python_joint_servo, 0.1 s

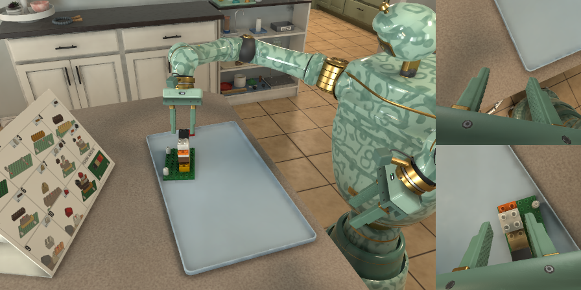R joints 113 59 -94 82 -92 88 -62, 586 -315 149, 25 43 -87, 86 -52 -1, 44. L joints 77 59 -36 134 -125 111 -12, 427 195 186, 40 -41 -82, -71 -71 0, 50. Torso joints 283. Base. Camera 923 513 707, -40 -72 -57, -88 48 0
right.servo_j([1.981, 1.024, -1.646, 1.437, -1.608, 1.544, -1.084])
right.gripper.move(0.044)
left.servo_j([1.345, 1.036, -0.630, 2.336, -2.183, 1.931, -0.205])
left.gripper.move(0.050)
torso.move(0.283)
base.move(0.000, 0.000, 0.000)

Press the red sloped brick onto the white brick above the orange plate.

right.servo_j([2.014, 1.073, -1.649, 1.524, -1.684, 1.523, -0.872])
